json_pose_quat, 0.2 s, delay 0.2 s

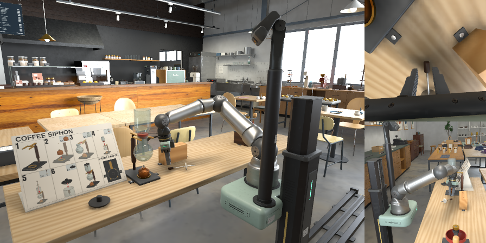R 439 262 53, -5 -15 -99, 79 -62 5, 27. Base. Camera -537 963 525, 76 -62 -21, -63 -78 1
{"arm": {"position": [0.439, 0.262, 0.053], "rotation": [0.056, 0.897, 0.435, -0.056], "gripper": 0.027}, "base": [0.000, 0.000, 0.000]}

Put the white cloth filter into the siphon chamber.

{"arm": {"position": [0.439, 0.256, 0.021], "rotation": [0.060, 0.897, 0.434, -0.057]}}
